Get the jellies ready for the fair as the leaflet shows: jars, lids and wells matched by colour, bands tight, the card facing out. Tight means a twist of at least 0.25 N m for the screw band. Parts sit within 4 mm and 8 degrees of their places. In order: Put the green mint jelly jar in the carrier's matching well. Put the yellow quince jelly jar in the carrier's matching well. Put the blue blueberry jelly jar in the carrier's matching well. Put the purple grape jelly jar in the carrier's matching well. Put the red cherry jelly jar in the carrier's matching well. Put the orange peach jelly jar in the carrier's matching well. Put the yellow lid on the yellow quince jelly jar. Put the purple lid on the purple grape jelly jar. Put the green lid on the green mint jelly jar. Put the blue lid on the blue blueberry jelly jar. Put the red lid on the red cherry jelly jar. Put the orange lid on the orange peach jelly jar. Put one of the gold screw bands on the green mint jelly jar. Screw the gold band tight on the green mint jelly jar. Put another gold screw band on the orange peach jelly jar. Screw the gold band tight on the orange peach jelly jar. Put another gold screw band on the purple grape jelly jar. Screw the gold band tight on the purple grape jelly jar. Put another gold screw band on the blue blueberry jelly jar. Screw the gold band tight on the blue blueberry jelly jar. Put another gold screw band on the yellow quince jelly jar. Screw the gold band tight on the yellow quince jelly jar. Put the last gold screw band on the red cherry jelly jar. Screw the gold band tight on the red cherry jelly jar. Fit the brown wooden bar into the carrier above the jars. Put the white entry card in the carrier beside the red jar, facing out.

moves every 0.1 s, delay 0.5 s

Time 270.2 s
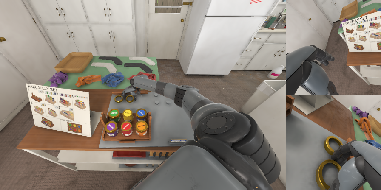C547 R472666399501600500403501524080t516499623i528594625m506595624r487540567e547588330 L362563242500600501558501419096t517513622i529394623m506393625r482393621e395580163 E465546

Rt500506500i500495500m500495500
Rt500502500i500499500m500499500
Rt501512500i500494500m500494499r500500499
Rt501524499i499488500m500489499r500500497
Rt502532496i499484499m500485498
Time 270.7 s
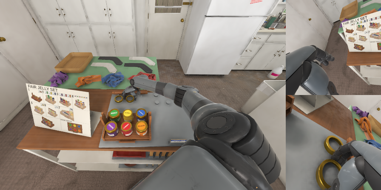C547 R472666399501600500403501524070t517503623i527589625m506590625r487540567e547588330 L362563242500600501558501419096t517513622i529394623m506393625r482393621e395580163 E465546

Rt502528496m500487498r500500497
R500499500t502527496m500486498r500500497
R500497500t502524497i499486499m500487498r500500497
R500490500t502521498i499488500m500489499r500500497
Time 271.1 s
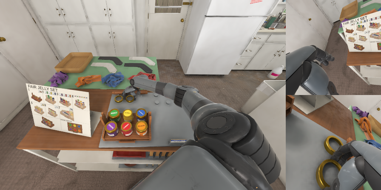C547 R472666399501600500403501524064t517507623i527587625m506587624r487540566e547588330 L362563242500600501558501419096t517513622i529394623m506393625r482393621e395580163 E465546

R500481500t502518499i499490500m500491499r500500497
R499468498500502500500t502515499i499491500m500492499
R496457496500505500500t502514499m500492499r500501498
R492453492500507500500t501514499m500493499r500501498e522481504
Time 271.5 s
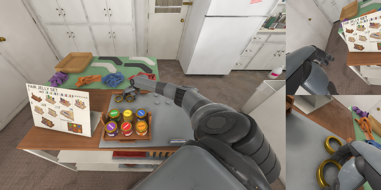C547 R472666399501600500403501524062t516508624i527587625m506586624r487540562e547588330 L362563242500600501558501419096t517513622i529394623m506393625r482393621e395580163 E465546

R488454488500508500500e518481504
R482458481500508500500t501515499m500492499r500501499
R477464476500508501500
R472473472500508501500
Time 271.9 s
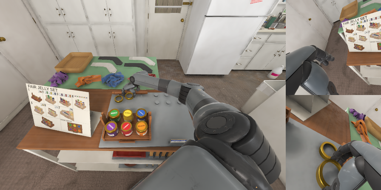C547 R471655398501600500403501526063t517508624i527587625m506586625r487540559e552586330 L362563242500600501558501419096t517513622i529394623m506393625r482393621e395580163 E465546

R471482470500508500500
R475490474499506500500
R483496482499504501500
R491500491500502501500
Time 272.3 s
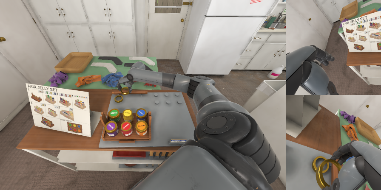C547 R465636392501600501407500537063t517507623i527587625m506586624r487542557e559578332 L362562242500600501558501419096t517513622i529394623m506393625r482393621e395580163 E465546

hold
R501500500
hold
B499500500
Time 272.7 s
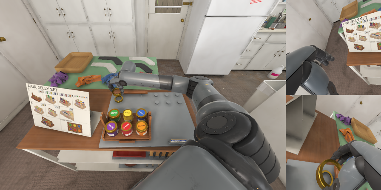C547 R454629380500600500412500547063t517507623i527587625m506586624r487542557e558578332 L362562242500600501558501419096t517513622i529394623m506393625r482393621e395580163 E465546

B491500500
B478500500
B463500499
B452500498
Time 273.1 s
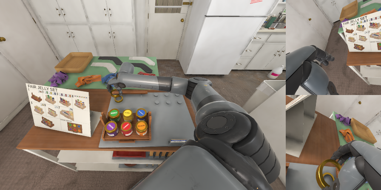C547 R453629378500600500412499548063t517507623i527587625m506586624r487542557e557579332 L362562242500600501558501419096t517513622i529394623m506393625r482393621e395580163 E465546

B445500498
B446500498
B450500498
B461500499
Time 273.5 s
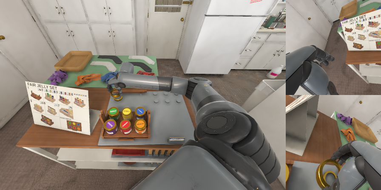C547 R453630378500600500412500548063t517507623i527587625m506586624r487542557e558579332 L362563241500600500558500418096t517513622i529394623m506393625r482393621e395580163 E465546

B474500499
hold
hold
hold
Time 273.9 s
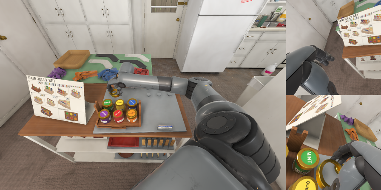C547 R452628379499600501412499548063t517507623i527587625m506586624r487542557e555579335 L361562242499600501558501419096t517513622i529394623m506393625r482393621e393580166 E465546

hold
hold
hold
hold
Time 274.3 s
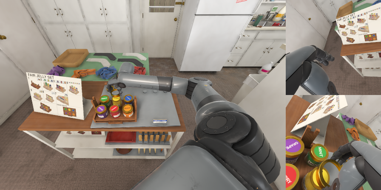C547 R452628379499600501412499548063t517507623i527587625m506586624r487542557e557579333 L361562242499600501558501419096t517513622i529394623m506393625r482393621e394581164 E465546

hold
R499503501
R500511500500500503500
R500519499500500505500
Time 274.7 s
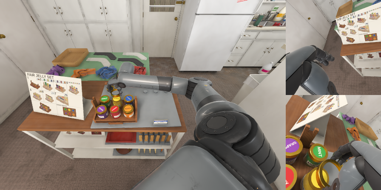C547 R453629379500600500412499548063t517507623i527587625m506586624r487542557e558579332 L362562242500600501558501419096t517513622i529394623m506393625r482393621e395580163 E465546

R500523499500500506500
R499523499499500506500
R499518500499500504500
R499510501
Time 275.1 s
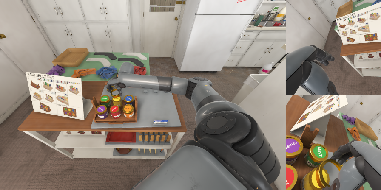C547 R453630378499600500412499548063t517507623i527587625m506586624r487542557e558579332 L362563242500600501558501419096t517513622i529394623m506393625r482393621e395580163 E465546

R498504500
R498502499
R498502500501500499500
R499503500501500498500i500492500m500494500r500501500
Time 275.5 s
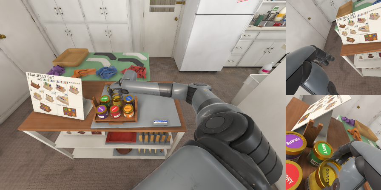C547 R452639378491600499412492548063t517507623i527587625m506586624r487542557e559585329 L362562242500600501558501419096t517513622i529394623m506393625r482393621e395580163 E465546

R499503500500500496500
R498503500500500494500
R499503500500500494500
R499502500500500496500
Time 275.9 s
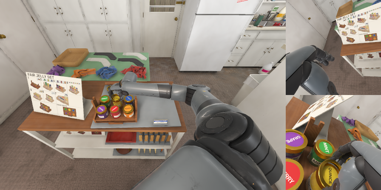C547 R451641379490600499412492548063t517507623i527586625m506586624r487542557e558586329 L362562242500600501558501419096t517513622i529394623m506393625r482393621e395580163 E465546

R499501500500500498500t500514500m500494499
hold
R500501500
Rt501517499m500494499
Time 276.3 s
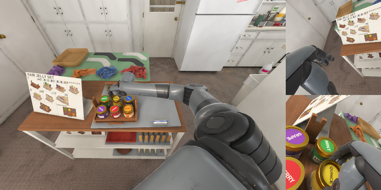C547 R451643378497600500412498548063t517507623i527586625m506586625r486543557e556586329 L362562242500600501558501419096t517513622i529394623m506393625r482393621e395580163 E465546

Rt502522498i500490499m500491498
R500502500500503500500t502524498i499489500
R500504500500508500500m500490499
R500504500500514500500t502522498m500491499
R500505500500520499500
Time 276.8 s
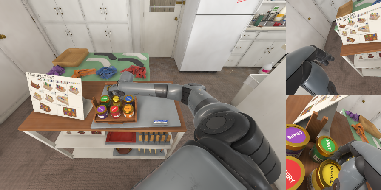C547 R451643379500600500412500548063t516506624i527586625m506585625r486543557e554586330 L362562242500600501558501419096t517513622i529394623m506393625r482393621e395580163 E465546

R500506500500532499500
R500505500500543500500
R500505500500549500500
R500505500500550499500
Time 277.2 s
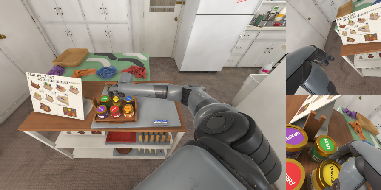C547 R451643379500600500416500555062t516507623i527586625m506585624r486543557e554587330 L362562242500600501558501419096t517513622i529394623m506393625r482393621e395580163 E465546

R500505500500551499500t504521499
R500505500500551499500
R500505500500550499500
R500505499500550499500
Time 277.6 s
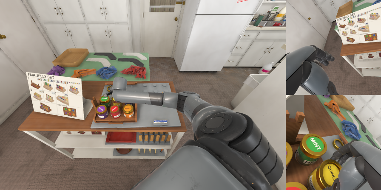C547 R451643379499600500454500589062t515507623i527586625m506586624r486543557e549594326 L362562242500600501558501419096t517513622i529394623m506393625r482393621e395580163 E465546

R500505499500537499500t503523498i499489499
R500505499500517499500
hold
hold
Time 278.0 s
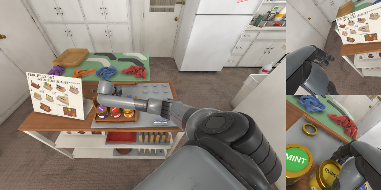C547 R451644379499600500529501596062t516507624i527586625m506586624r486543557e532600321 L362562242500600501558501419096t517513622i529394623m506393625r482393621e395580163 E465546

R500500501500500500500t502520499i499489500
R500500500t501509500i500495500m500495500
R500501499499499499500t499500500i500501500m500501500
R500499499499495499500t500499500
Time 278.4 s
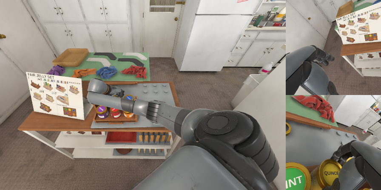C547 R451644379499600500565500576062t516508624i527587625m506586624r486543557e516599317 L362563242500600501558501419096t517513622i529394623m506393625r482393621e395580163 E465546

R500497499500490499500t500499500i500501500m500501500
R500498500500476500500t500498500i500501500m500502500
R500499500500462501500t500497500i500502500m500503500
R501500500500456501500e547502510
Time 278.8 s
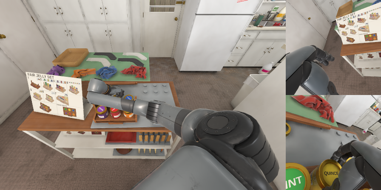C547 R451643379499600500565500576063t516507624i527587625m506586625r486543557e516599317 L362562242500600501558501419096t517513622i529394623m506393625r482393621e395580163 E465546

R501500500500455500500i500501500m500501500r500499501
R501500501499455500500r500499505
R500500501499455501500r500497507
R500499501499455501500r500498507e534485509
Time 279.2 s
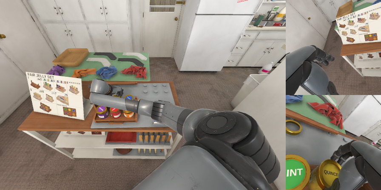C547 R451643378500600500543500590068t516505624i527589625m506589625r486543557e521600318 L362562242500600501558501419096t517513622i529394623m506393625r482393621e395580163 E465546

R500499500500455501500
R500499501500455501500r500500503
R500500501499458501500
R500499502499474502500
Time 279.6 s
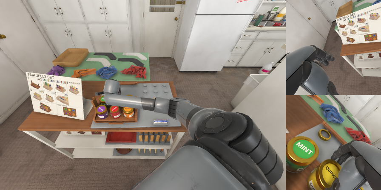C547 R451643378501600500476501597071t516503624i528590625m506591625r487542560e540600322 L362562242500600501558501419096t517513622i529394623m506393625r482393621e395580163 E465546

hold
hold
R500499500500500500500
R500499500
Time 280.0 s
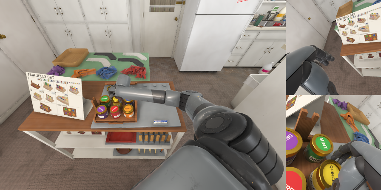C547 R451643378501600501420501560071t516503624i528590625m506591625r487540566e552593326 L362563242500600501558501419096t517513622i529394623m506393625r482393621e395580163 E465546

hold
Rt500503500i500497500m500497500
R500499500t500505500i499495500m500495500
R500498500500502500500i499495500m500495500
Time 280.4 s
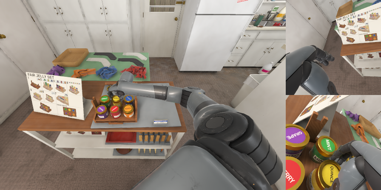C547 R451643378500600500412500548071t516503624i528590625m506591625r487540567e554589328 L362563242500600501558501419096t517513622i529394623m506393625r482393621e395580163 E465546

R500498500500505500500t500501500i500499500m500500499
R500500500500508500500t501512500i500495500m500495499r500500499
R500503500500513500500t502525499i499489500m500489499r500500497
R500506499500519500500t503533496i499485499m500485498
R500508499500533499500t503531496m500487498r500500497
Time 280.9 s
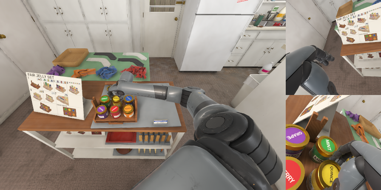C547 R451643378500600500412500548066t516505624i527587625m506587625r487540567e553589328 L362563242500600501558501419096t517513622i529394623m506393625r482393621e395580163 E465546

R500508500499546499500i499485499m500486498r500500497
R500507500500552499500t504528496i499486499m500487498r500500497
R500506500500552499500t504526497i499487499m500488498r500500497
R500506500500552499500t504524498i499488500m500489499r500500497
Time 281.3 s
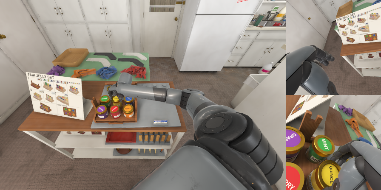C547 R451643379500600500421500561063t516507624i527585625m506585624r487540565e553591327 L362563242500600501558501419096t517513622i529394623m506393625r482393621e395580163 E465546

R500506499500553499500t504522498i499490499m500490499
R500506499500553499500t503520499i499491500m500491499r500501498
R499506499499548499500t503519499m500492499
R499505499499530499500t503518499i499491500r500501499
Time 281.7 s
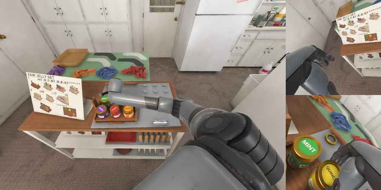C547 R451643379499600500476500597062t515507624i527585625m506586624r487540561e544600323 L362563242500600501558501419096t517513622i529394623m506393625r482393621e395580163 E465546

Rt503517499r500501499
R500505499499502499500t503518499i499490500m500490499r500501499
Ri499489500r500501499
hold
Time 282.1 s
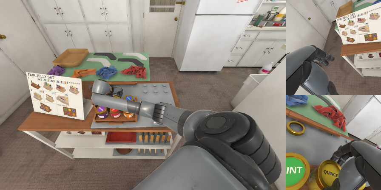C547 R451643379499600500552500586062t516507624i527586625m506586624r487541558e523602317 L362563242500600501558501419096t517513622i529394623m506393625r482393621e395580163 E465546

R499501501500500500500t501514500i499492500m500493500
R500502500500499500500t500505500i500497500m500497500
R500503499499498500500t500499500i500501500m500501500
R500502499499495500500i500502500
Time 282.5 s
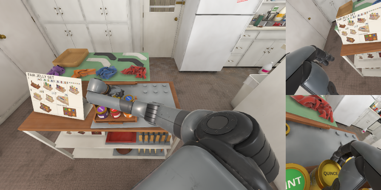C547 R451643379500600500566500575063t517507624i527586625m506586624r487542557e514600315 L361562242500600501558501419096t517513622i529394623m506393625r482393621e395580163 E465546

R500501499499489500500t500498500i500502500m500502500
R500501500499475500500t500498500i500502500m500502500
R500501500500462500500t500497500i500502500m500502500
R501500500500456500500t500498500
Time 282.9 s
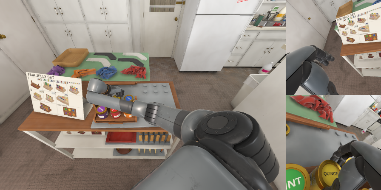C547 R451643379500600501566500575064t516506624i527587625m506587624r486543556e514600315 L362563242500600501558501419096t517513622i529394623m506393625r482393621e395580163 E465546

R501500500499454500500e547499510
R500500500499454501500r500499504
R500500501499454501500r500498506
R500500501500454501500r500498507
